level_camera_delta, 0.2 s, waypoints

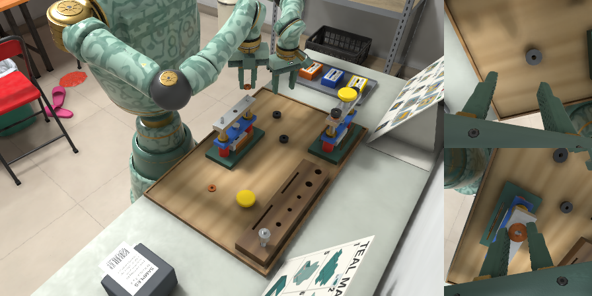R 52 620 876, 0 100 0, 100 0 4, 22. L 176 707 974, 0 100 0, -92 0 -39, 50. Base. Camera 822, -3 71 70, 100 4 0

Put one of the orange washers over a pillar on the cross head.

R500503496500500500478 L500500500 B500500500
